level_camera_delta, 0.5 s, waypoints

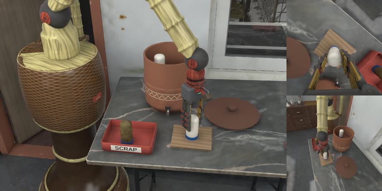R 162 807 1030, -1 100 1, -87 0 -50, 46. Camera 890, -2 55 84, 100 4 0

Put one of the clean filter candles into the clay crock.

R502467509500497500491
